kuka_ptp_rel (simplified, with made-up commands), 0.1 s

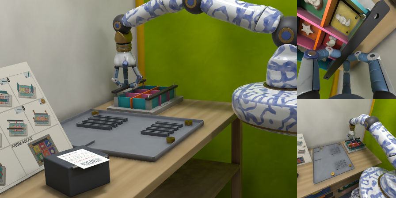R joints 1 65 -6 47 1 66 -5, 695 -64 873, 2 -8 -100, 100 1 2, 17, tips 0 -23 133, 5 8 132, -14 9 130. Torso joints 538. Base. Camera -255 1605 1286, 44 -87 -24, -89 -45 -4

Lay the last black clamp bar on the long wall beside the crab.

PTP_REL {A1 -0.02, A2 0.15, A3 0.01, A4 -0.09, A5 -0.02, A6 -0.06, A7 0.04}
GRIP(2.3)
